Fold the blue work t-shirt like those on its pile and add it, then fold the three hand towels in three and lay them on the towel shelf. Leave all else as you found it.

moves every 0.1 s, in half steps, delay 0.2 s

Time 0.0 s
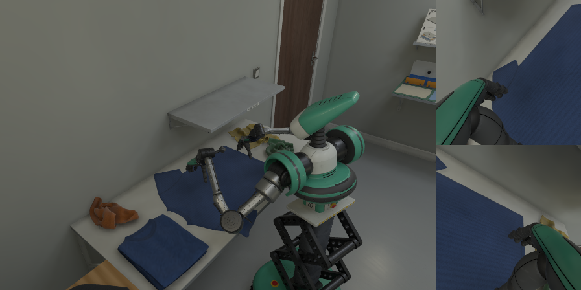C533 R535756631501600500444500583096t515488623i521606624m504606625r487607622l472604602e627727641 L471746567500600500556501417096t515512623i521394624m504394625r487393622l472396602e510744480

hold
L499496486500496500500
L497490466500490500500
L493486446500486500500
L492482434500482500500
L491480424500478500500
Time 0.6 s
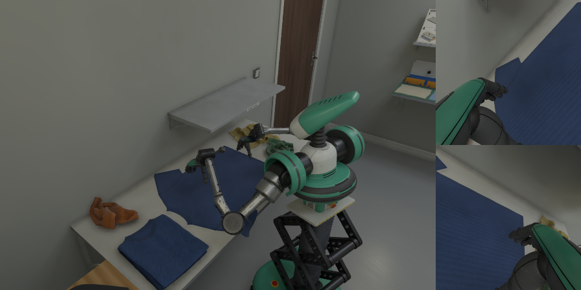C533 R534757632501600500444501583096t515488623i521606624m504606625r487607622l472604602e627727641 L471745562500600500559501420096t515512623i521394624m504394625r487393622l472396602e511745480

L491478417498476500500
L490478411498476500500e527514484
L490476407498474498500e527496465
L489474401498472498500e531478447
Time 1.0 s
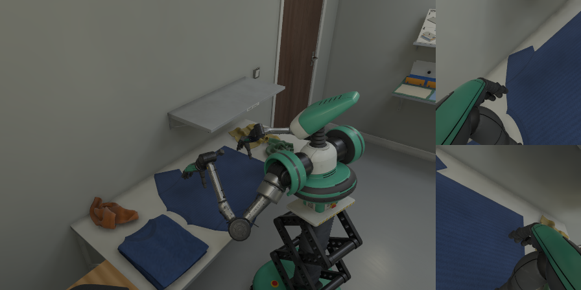C533 R535757631501600500444501583096t515488623i521606624m504606625r487607622l472604602e627727641 L469741546499600501571501430096t515512623i521394624m504394625r487393622l472396602e517750477

L487472399498472500500e533474445
L487472397498472500500e534476449
L487474397500470500500e536476453
L487474401500470500500e534474457
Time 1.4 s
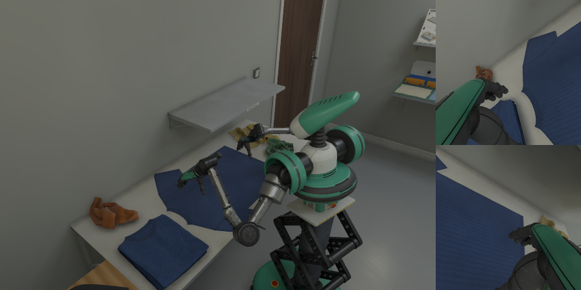C533 R535757631501600500444501583096t515488623i521606624m504606625r487607622l472604602e627727641 L466735525499600500584501445096t515512623i521394624m504394625r487393622l472396602e524748469

L487474403498472500500e534464457
L490476405498474500500e536462459
L490476409498476500500e528474471
L490478415500476500500e517486484
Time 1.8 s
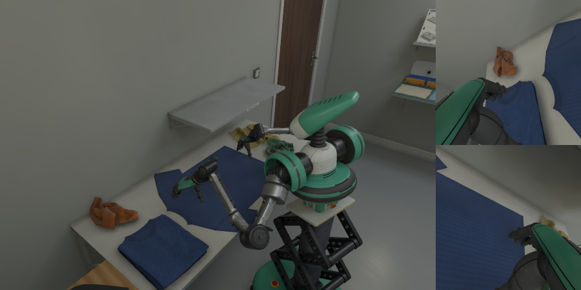C533 R534756631501600500444501583096t515488623i521606624m504606625r487607622l472604602e627727641 L463730502500600500594501466096t515512623i521394624m504394625r487393622l472396602e533741457

L491480422500478500500e519482482
R500498500 L492482432498480500500e517476482
L493484440498484500500e513482487
L496490458500488500500
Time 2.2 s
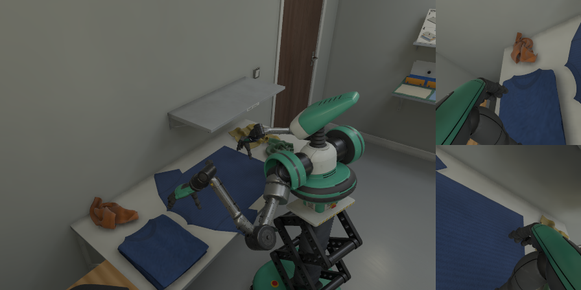C533 R534757631501600500444501583096t515488623i521606624m504606625r487607622l472604602e627727641 L462726487500600501598500480096t515512623i521394624m504394625r487393622l472396602e537738454

L498496482
hold
hold
hold
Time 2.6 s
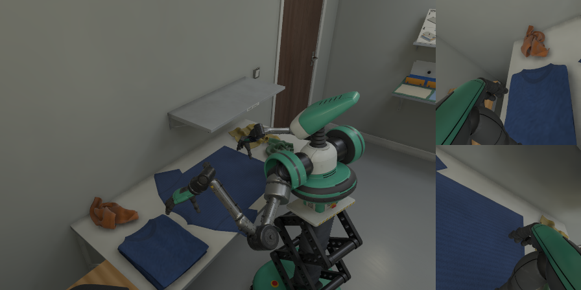C533 R535756631501600500444500583096t515488623i521606624m504606625r487607622l472604602e627727641 L461724480500600501599500486096t515512623i521394624m504394625r487393622l472396602e538736452

B495500505
B483500518
L502500496500500500500 B468499536
B454497551
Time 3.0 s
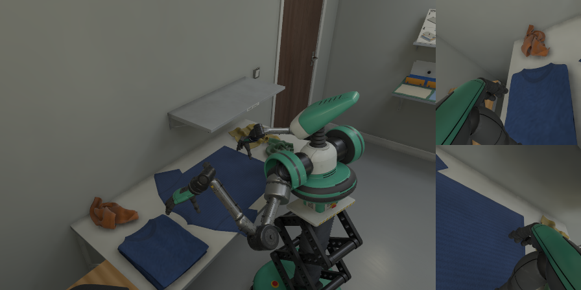C533 R534757630501600500443501582096t515488623i521606624m504606625r487607622l472604602e627727641 L462724479500600500599500487096t515512623i521394624m504394625r487393622l472396602e539736452

B445496560
B442496563
B446496559
B455497550
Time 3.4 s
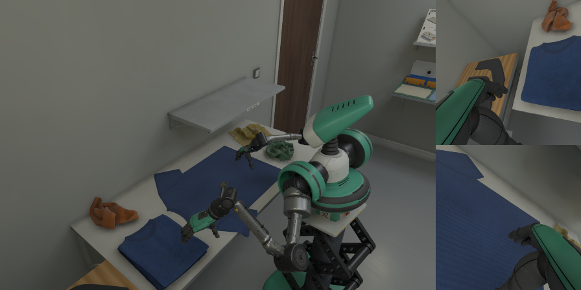C533 R533756600501600500432501573096t515488623i521606624m504606625r487607622l472604602e623727628 L484724439500600500600500502096t515512623i521394624m504394625r487393622l472396602e561736429

B468498535
B484500518
hold
hold
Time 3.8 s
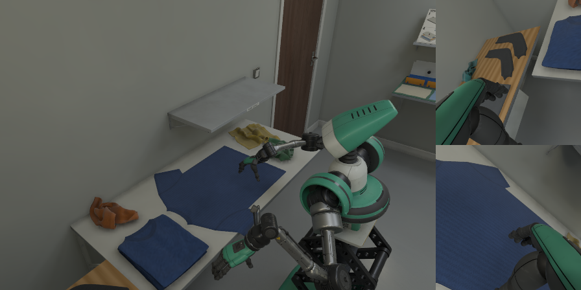C533 R537756575500600501423500564096t515488623i521606624m504606625r487607622l472604602e622727612 L510724409499600501599501515096t515512623i521394624m504394625r487393622l472396602e590736406

hold
hold
hold
hold
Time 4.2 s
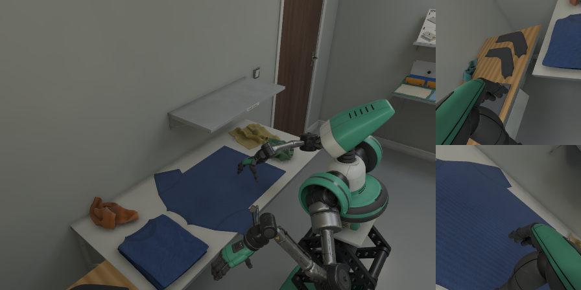C533 R536757576501600500423501564096t515488623i521606624m504606625r487607622l472604602e621727612 L508724411500600500599500515096t515512623i521394624m504394625r487393622l472396602e591736405

hold
hold
hold
L502498500
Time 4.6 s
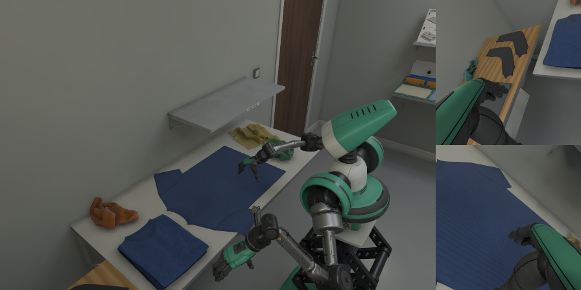C533 R536756576501600500423500563096t515488623i521606624m504606625r487607622l472604602e622727611 L509724410500600500599500515096t515512623i521394624m504394625r487393622l472396602e591736405

hold
R502502498498500500500 L500500500
R504508496492500499500
R505512490484500497500
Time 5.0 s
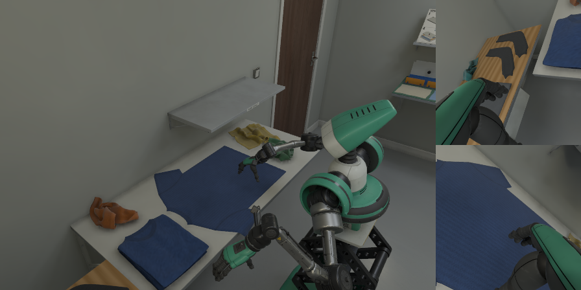C533 R536757575501600500423501564096t515488623i521606624m504606625r487607622l472604602e622727611 L509724410500600500599500515096t515512623i521394624m504394625r487393622l472396602e591736405

R509516485478500498500e515510509
R512520481472500498500e519510512
R516524475464502497500e525514514
R519524468455502496500e529522513
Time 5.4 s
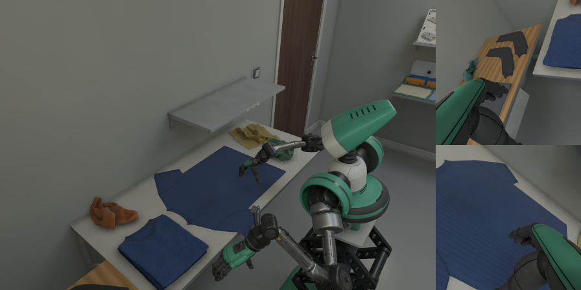C533 R538759573502599488423509563096t515488623i521606624m504606625r487607622l472604602e623729612 L509724410500600500599500515096t515512623i521394624m504394625r487393622l472396602e591736405

R521518464447504497500e533524515
R525514460441508495500e540526517
R526504458435512496500e544526516
R529492459429514494500e550528516
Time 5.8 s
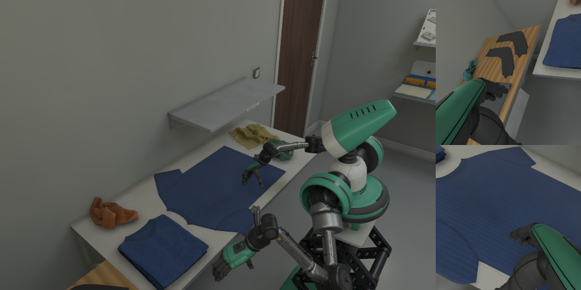C533 R542764563504587451426535557096t515488623i521606624m504606625r487607622l472604602e631734616 L509724410500600500599500515096t515512623i521394624m504394625r487393622l472396602e591736405

R529480461423518493500e556530515
R527466469419524491500e560528515
R524452480415528488500e566526514
R522440494410532486500e569524512
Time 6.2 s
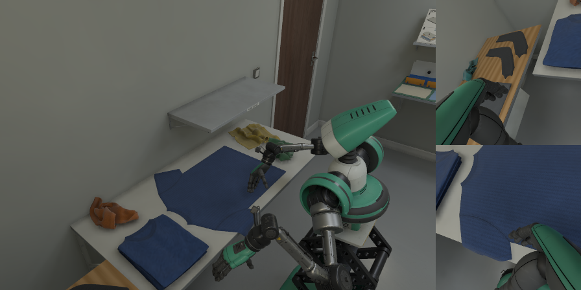C533 R548759553498549413435565539096t515488623i521606624m504606625r487607622l472604602e642740619 L509724410500600500599500515096t515512623i521394624m504394625r487393622l472396602e591736405

R517430513406538484500e575522509
R511426535404542482500e579518507
R507424560402544479500e579514505
R505428584401548475500e581508503
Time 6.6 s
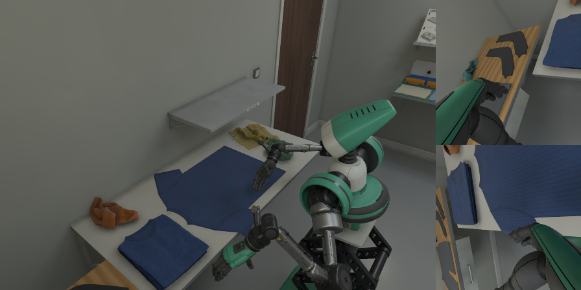C533 R550745553478496402448585508096t515488623i521606624m504606625r487607622l472604602e653743621 L509724410500600500599500515096t515512623i521394624m504394625r487393622l472396602e591736405

R503440606401550471500e582504501
R505456624401552469500e582496499
R508474640401554467500e580492497
R515496649402554464500e578486495
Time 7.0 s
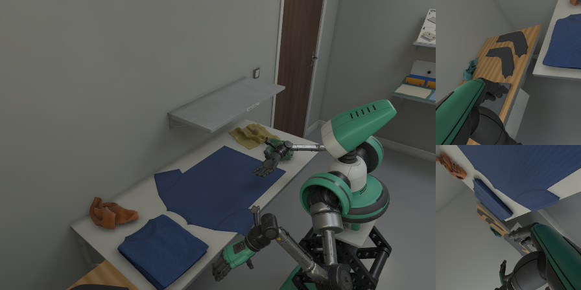C533 R550729573443445439459584463096t515488623i521606624m504606625r487607622l472604602e670745622 L509724410500600500599500515096t515512623i521394624m504394625r487393622l472396602e591736405

R523520651404554462500e576480495
R533544648406556460500e572472494
R544564637410556458500e566468492
R555578622414554457500e560464493
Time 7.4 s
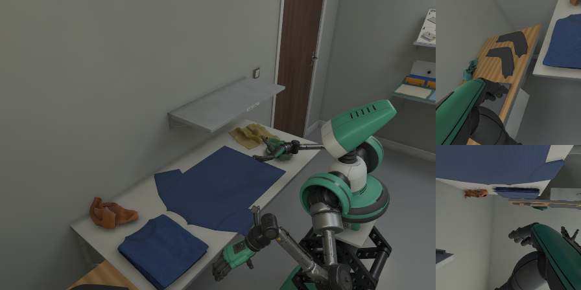C533 R552729606416446508457556429096t515488623i521606624m504606625r487607622l472604602e686741621 L509724410500600500599500515096t515512623i521394624m504394625r487393622l472396602e591736405

R566590605416554457500e554460493
R572596586418554457500e546460494
R574592570422554459500e534464495
R569582556424554463500e520474498
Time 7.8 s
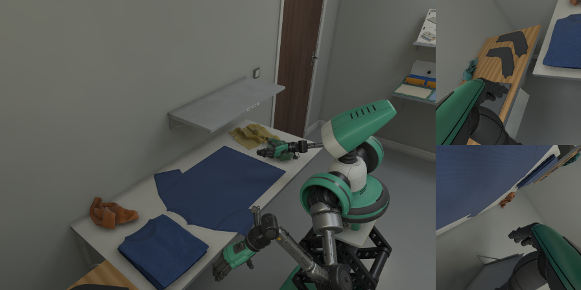C533 R564748633421496561440524424096t515488623i521606624m504606625r487607622l472604602e699734620 L509724410500600500599500515096t515512623i521394624m504394625r487393622l472396602e591736405

R561564549427554468500e508490499
R548546540427554474500e496506500
R536534525428552478500e488518501
R527520510430548482500e480522502
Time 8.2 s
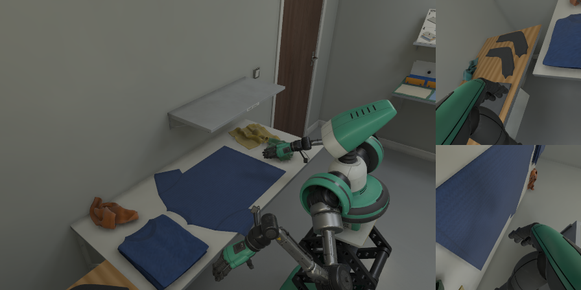C533 R579766645453551572418505443096t515488623i521606624m504606625r487607622l472604602e704728619 L509724410500600500599500515096t515512623i521394624m504394625r487393622l472396602e591736405

R522512496434540484500e478524502
R517504484438534485500e478524502
R514500477445528487500e478524502
R511494471449522488500
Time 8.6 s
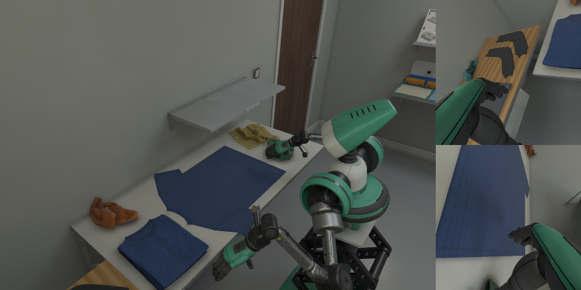C533 R586772644484589544403495475096t515488623i521606624m504606625r487607622l472604602e699733620 L509724410500600500599500515096t515512623i521394624m504394625r487393622l472396602e591736405

R509490469455516488500
R507488471463512489500
R508488475469508493500e488514499
R506490479475504494500
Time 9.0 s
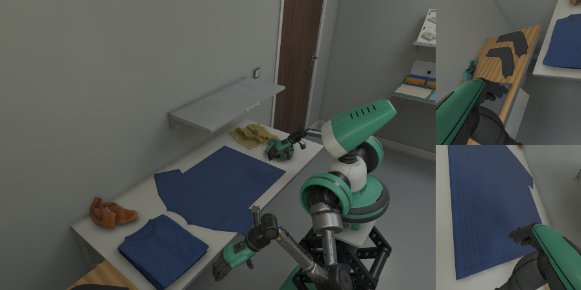C533 R588771638495599516401497487096t515488623i521606624m504606625r487607622l472604602e696735620 L509724410500600500599500515096t515512623i521394624m504394625r487393622l472396602e591736405

R505492486484502495500
R501494492492502497500
R502498496496502498500
hold
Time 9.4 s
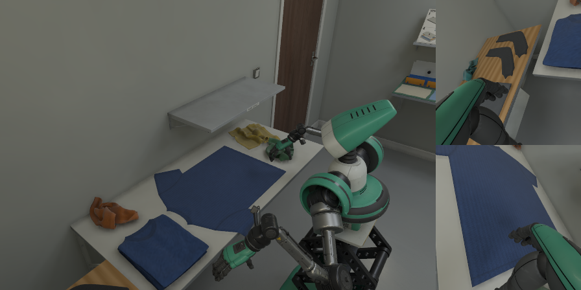C533 R590769634499600501400500491096t515488623i521606624m504606625r487607622l472604602e694737620 L509724410500600500599500515096t515512623i521394624m504394625r487393622l472396602e591736405

hold
hold
Rt500505501i500495501m500495500r500495500l500497502 L502506518500506500500t500495501i500505501m500505500r500505500l500503502
R498504500t500510501i500490501m500489500r500489500l500492504 L505514536500514500500t500490501i500510501m500511500r500511500l500508504
R498506500t500511501i500488501m500488500r500488500l500491504 L506520548500518500500t500489501i500512501m500512500r500512500l500509504
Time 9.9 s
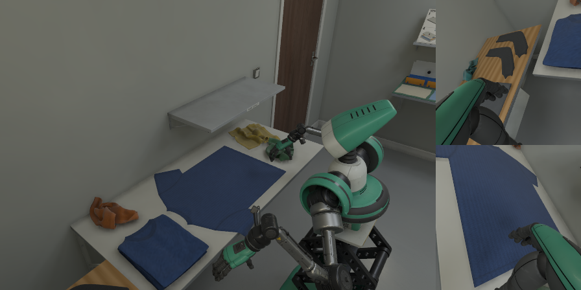C533 R590769633500600500400500491096t515488623i521606624m504606625r487607622l472604602e694737620 L509724410500600500599500515096t515512623i521394624m504394625r487393622l472396602e591736405

R498506500t500512500i500488500m500488500r500488500l501492504 L505522552500520500500t500487500i500512500m500512500r500512500l501508504
R498506500t500512500i500489500m500488500r500488500l501494503 L505526558500524500500t500488500i500511500m500512500r500512500l501506503
R498508498t500506500i500498500m500498500r500494500l500495502 L508528564500526500500t500494500i500502500m500502500r500506500l500506502
R498508498t501522499i500489500m500494500r500495500l500493502 L508528570502526500500t501479499i500511500m500507500r500505500l500507502
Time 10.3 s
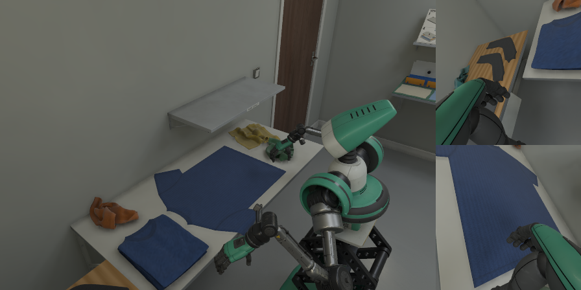C533 R589770633500600500400500491078t515500624i521592626m504593625r488593622l472595607e694738620 L510728419500600500600500504077t515499624i521408626m504407625r488406622l472405607e592739406

R498508498t500502500i500497500m500497500r500498500l500499500 L508530572502526500500t500498500i500503500m500503500l500501500
R498510500t500514499i500492500m500494500l500499499 L507532576502530500500t500487499i500508500m500506500l500500499
R498510500t499492500i500503500m500499500 L509534578500532500500t499508500i500497500m500501500l499497499e506508503
R498510498l499503499 L509534582500532500500l499499499e504504502
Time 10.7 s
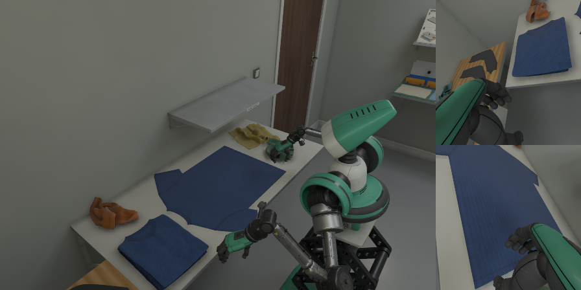C533 R589772633500600500400500491052t516517624i521582626m504585625r488585622l473585610e693739620 L511734433500600500599500485051t516483624i521418626m504415625r488415622l473415610e594742408

R498510498l499503499 L509536583500532500500m500499500l499497499
R498510498l499504499 L510536585502532500500
R498510498 L510538587502534500500
R498510498 L510536589502534500500
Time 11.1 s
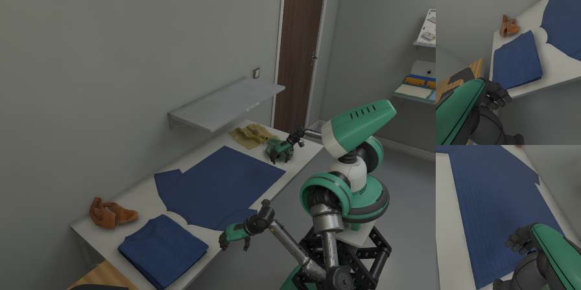C533 R588774633500600500400500491059t515510624i521584626m504584625r488585622l474584611e693740620 L513742450500600499593500463059t515490624i521416626m504416625r488415622l473417611e594744409

R498510500l499503499 L508538590502534500500
R498510500 L508538588502536500500
R498510498 L510538589500536500500e466484497
R496510498l499502499 L510538589500534500500e459478496
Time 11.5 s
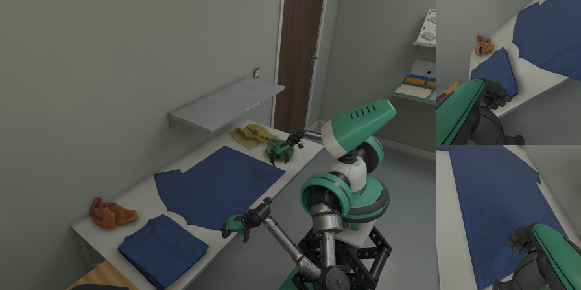C533 R588776633500600500400500491060t515509624i521584626m504584625r488585622l473585610e693740619 L515750468500600500581500441060t515491624i521416626m504416625r488415622l473417611e590744409

R496510498l499503499 L510538587502534500500e454476498
R498510498l500502499 L508538586502534500500
R498510498l499504499 L507536584502532502500
R498510500 L507534582502532502500
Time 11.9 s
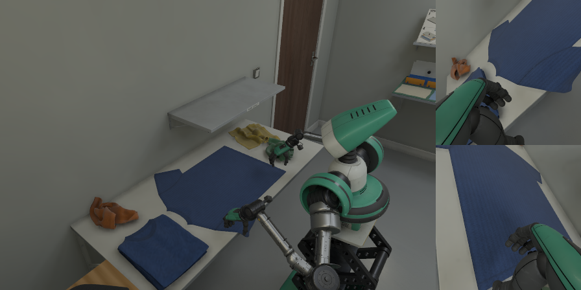C533 R587779632500600500400500491060t515509624i521584626m504584625r488585622l473584611e692741619 L517758487500600500563499422060t515491624i521416626m504416625r488415622l473417611e582740409

R498510500 L507534580502532500500
R498510500 L507532578500530500500
R498510498l500502499 L505532574500528500500
R498508498 L504530570502526502500
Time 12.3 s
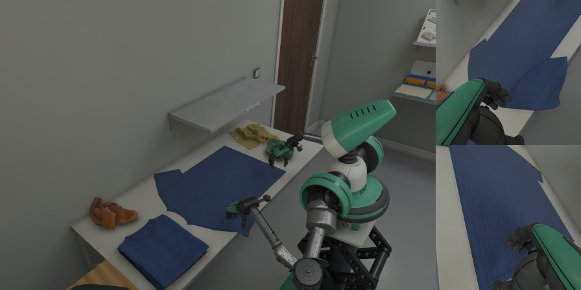C533 R587781632500600500400500491060t515509624i521584626m504584625r488585622l473586610e692742619 L519765505500600500543500410060t515491624i521416626m504416625r488415622l473417611e568733411

R498506500 L506528566502524502500
R500506500 L505524560502522500500
R500506498l499502499 L503522554500520500500
R498506498l499504499 L500520548502518502500
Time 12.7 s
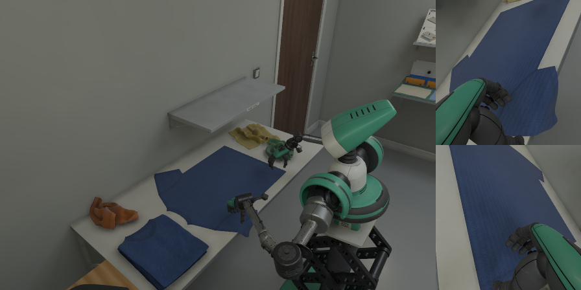C533 R586783632500600500400500491060t515509624i521584626m504584625r488585622l473584611e692743618 L520772520500600500524500403060t515491624i521416626m504416625r488415622l473417611e552720417

R498504498l499504499 L502518542502516502500
R500502500 L500510526502510500500
L499502510
hold
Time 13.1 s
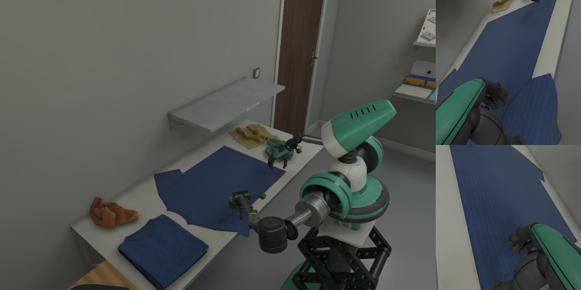C533 R586784632500600500400500491060t515509624i521584626m504584625r488585622l473585610e691744618 L521776530500600500511500401060t515491624i521416626m504416625r488415622l473417611e540701428

hold
hold
R500504500 L498510498
R500508500 L495520494
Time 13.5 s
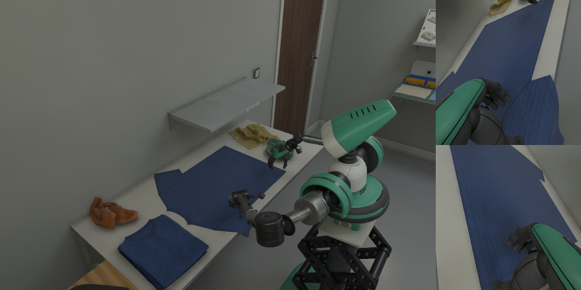C533 R586784632500600500400500491060t515509624i521584626m504584625r488585622l473586610e692744618 L521777531500600500509500400060t515491624i521416626m504416625r488415622l473417611e539700430

R500512500 L493530491
R500514500 L493532489e496510502
R500516500 L493534491e496510502
R500514500 L493534489
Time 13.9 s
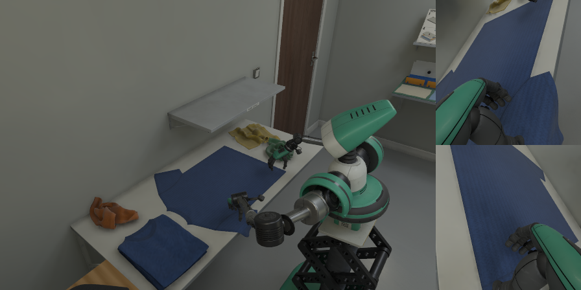C533 R586785632500600500400500491060t515509624i521584626m504584625r488585622l473586610e692744618 L520780530500600500509500400060t515491624i521416626m504416625r488415622l473417611e539700430

R500512500 L493532491
R500508500 L495524492
L498514496
hold
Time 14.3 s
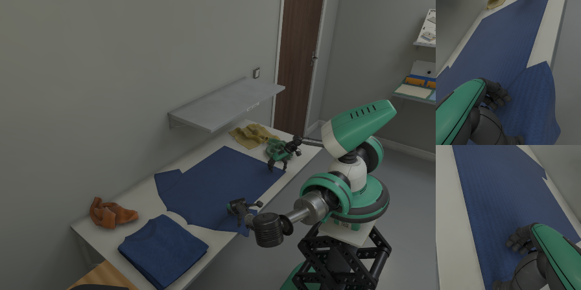C533 R586789632500600500400500491060t515509624i521584626m504584625r488585622l473586610e691745617 L519787528500600500509500400060t515491624i521416626m504416625r488415622l473417611e538702431

L500500500
hold
R500502500
R500508500 L500506500
R502512500 L500512500
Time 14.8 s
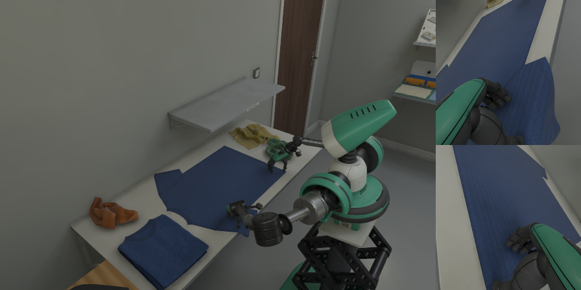C533 R586789632500600500400500491060t515509624i521584626m504584625r488585622l473586610e692745617 L518789528500600500509500400060t515491624i521416626m504416625r488415622l473417611e538702432

hold
R502508500
Lm500499500
R500508500500498498500
